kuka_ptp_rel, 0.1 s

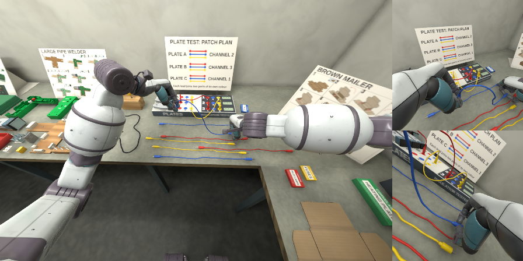R joints 109 55 -105 125 29 -69 86, 654 -175 800, 6 -4 -100, 100 1 6, 0, tips 23 45 132, 27 69 135, 9 55 79. L joints 58 31 -15 124 51 -91 45, 666 111 972, -7 -48 -87, -99 12 2, 0, tips 21 -44 153, 24 -70 155, 9 -55 79. Torso joints 407. Base. Camera 222 2 1352, 63 3 -78, 4 -100 0

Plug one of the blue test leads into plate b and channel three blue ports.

R: PTP_REL {A1 -0.23, A2 0.01, A3 -0.08, A4 0.00, A5 -0.36, A6 0.07, A7 0.18}
L: PTP_REL {A1 0.13, A2 -0.12, A3 -0.23, A4 0.26, A5 -0.19, A6 -0.16, A7 0.34}
